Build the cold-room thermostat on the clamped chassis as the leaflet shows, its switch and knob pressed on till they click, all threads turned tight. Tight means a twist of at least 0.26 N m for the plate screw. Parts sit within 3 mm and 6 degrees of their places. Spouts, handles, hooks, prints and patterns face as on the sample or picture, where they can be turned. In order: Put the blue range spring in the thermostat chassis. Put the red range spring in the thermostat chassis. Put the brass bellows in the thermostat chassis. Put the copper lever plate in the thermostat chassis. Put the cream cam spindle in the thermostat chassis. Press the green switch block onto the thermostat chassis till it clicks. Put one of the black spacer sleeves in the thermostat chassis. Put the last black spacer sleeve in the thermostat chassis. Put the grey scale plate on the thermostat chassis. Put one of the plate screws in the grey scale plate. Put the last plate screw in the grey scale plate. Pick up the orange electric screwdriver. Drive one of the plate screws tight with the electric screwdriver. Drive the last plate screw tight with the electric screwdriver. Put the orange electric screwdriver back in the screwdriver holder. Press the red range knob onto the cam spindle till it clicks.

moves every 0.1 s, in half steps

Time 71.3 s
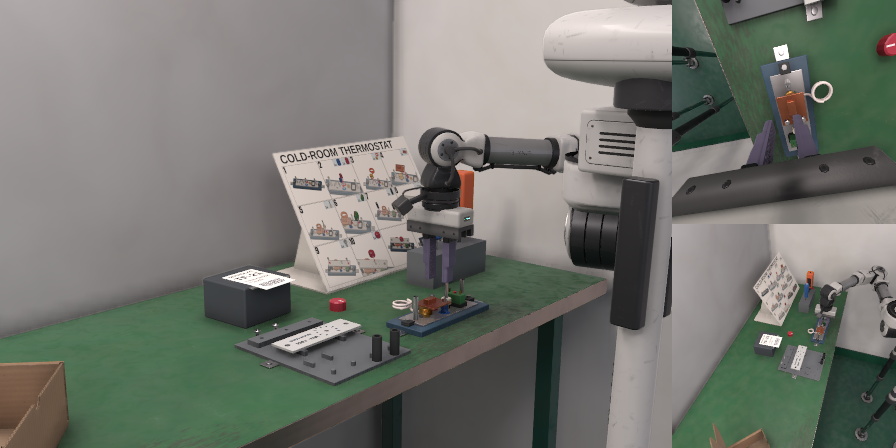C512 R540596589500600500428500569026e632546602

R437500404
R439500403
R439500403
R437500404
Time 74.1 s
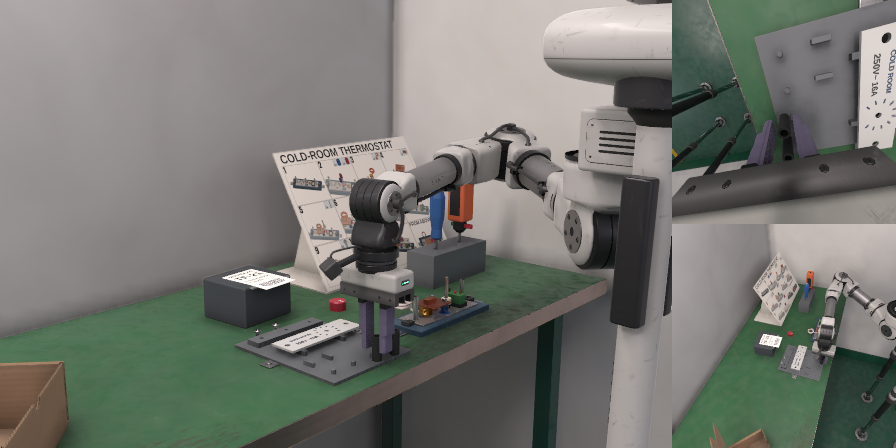C512 R512610545500600500428500569026e575542609

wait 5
R500500500500500500494
hold
hold
R500488500
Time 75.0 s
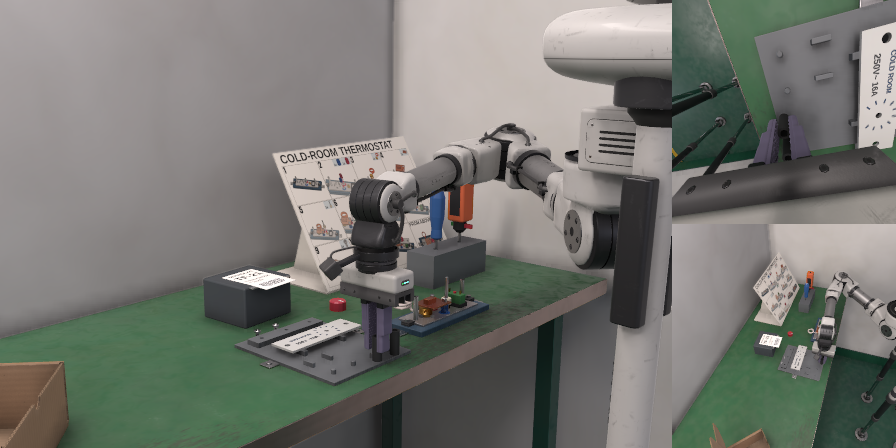C512 R512610545501600500428500569015e575542609

R498476501
R504460507
R508452516
R519452539
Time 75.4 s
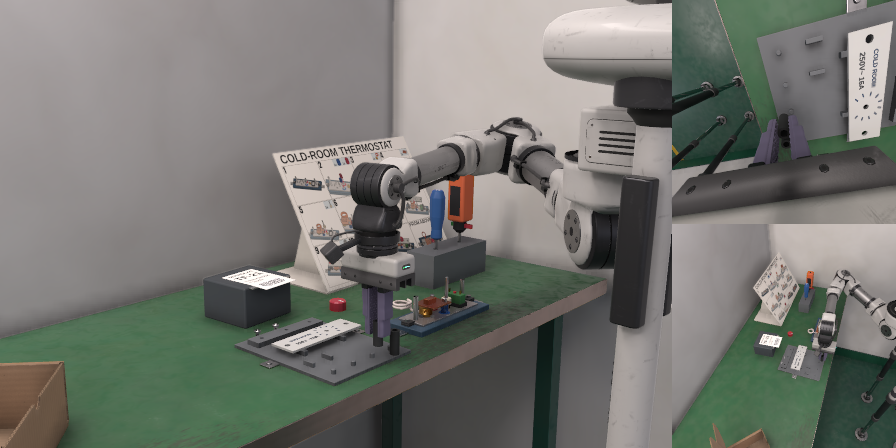C512 R512603547500600500428500569015e578539609

R529458561
R539470582500502500500
R542478590
R545482593
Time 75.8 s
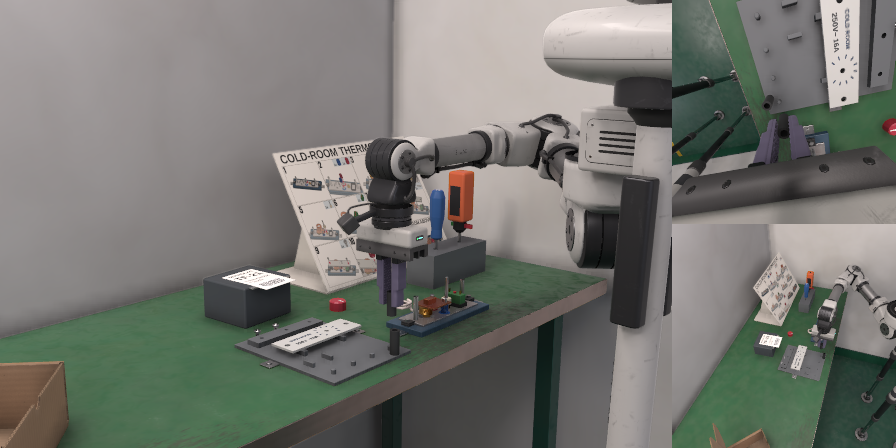C512 R519596562500600500428500570015e597538610

R545482593
R542484590
R537486581
R532496564
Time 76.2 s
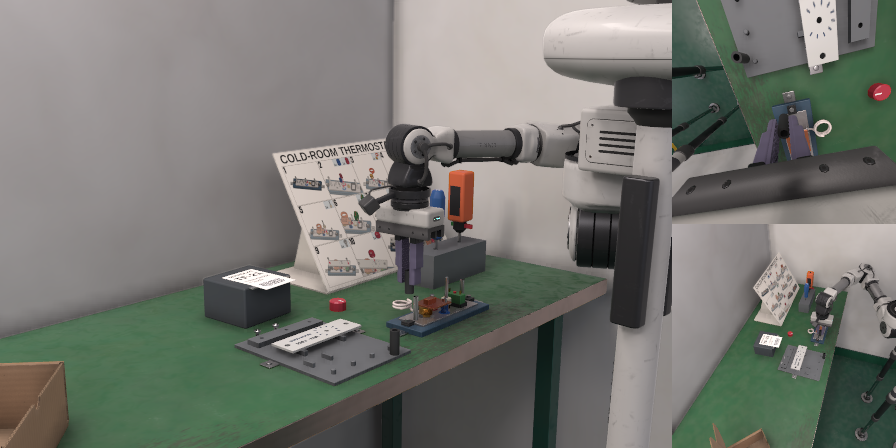C512 R528593580500600500428501570015e614541608

R522506546
R512516527
R504520512
R501514502501500502500
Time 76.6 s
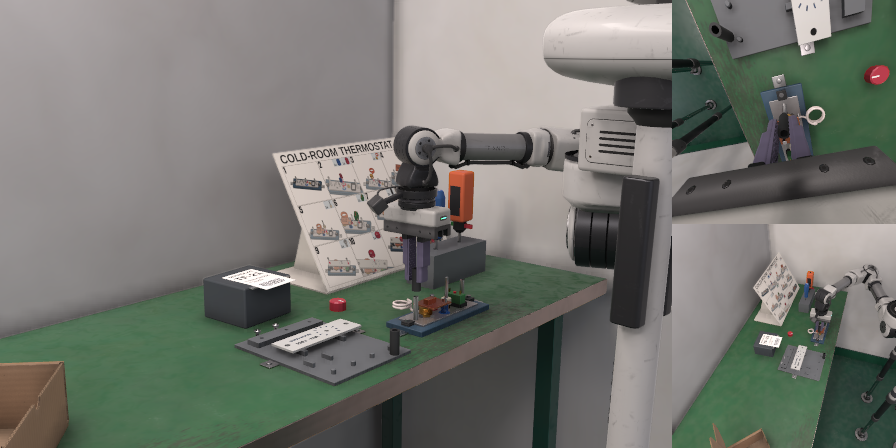C512 R531595587501600500428501570015e619543607

hold
hold
hold
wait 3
R498506501
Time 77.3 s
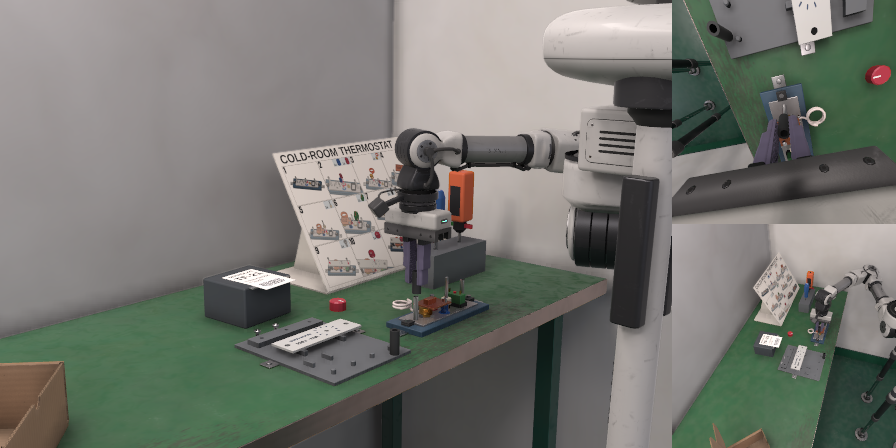C512 R531596586500600500428500570015e620543607

R497510500
R499512498
R499510498
R500508500
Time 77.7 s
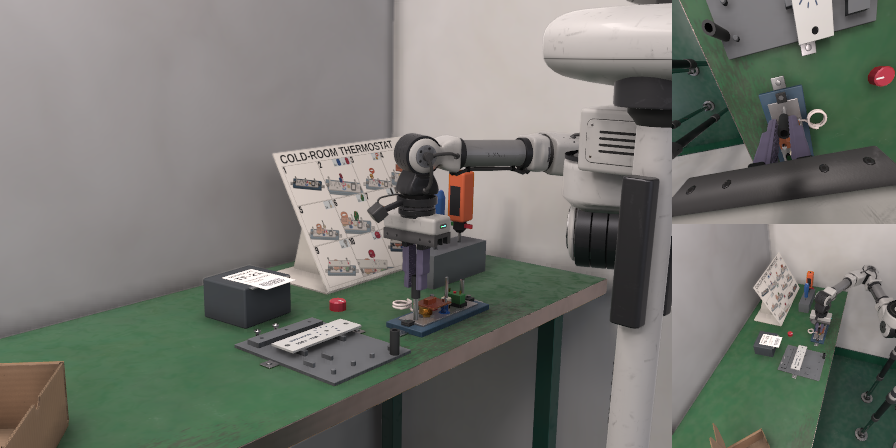C512 R531598586500600500428500570015e620544607

hold
hold
hold
R500508500
R500518500
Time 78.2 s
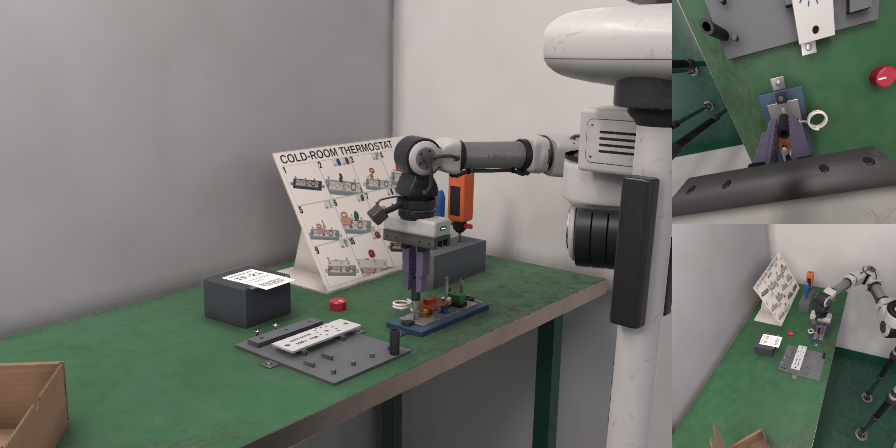C512 R531599586500600500428500570015e620545607

R500526500
R500532500
R499532498
R499530498
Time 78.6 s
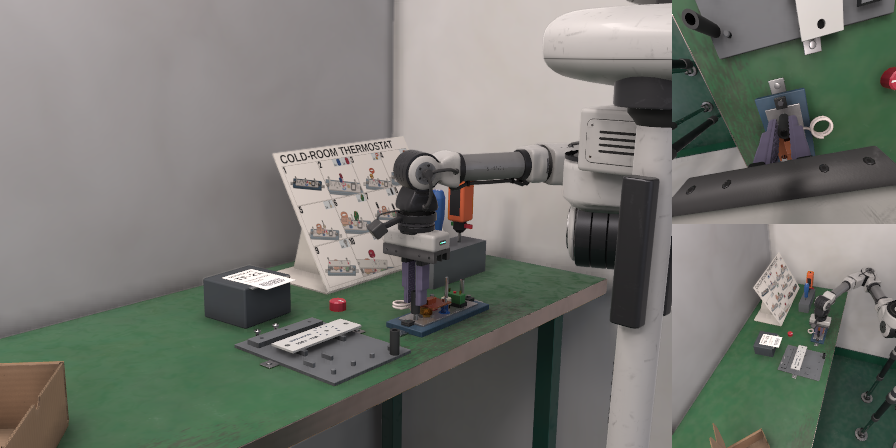C512 R531606586500600500428500570015e619548607

R500522500
R500514500
R500506500
hold
hold
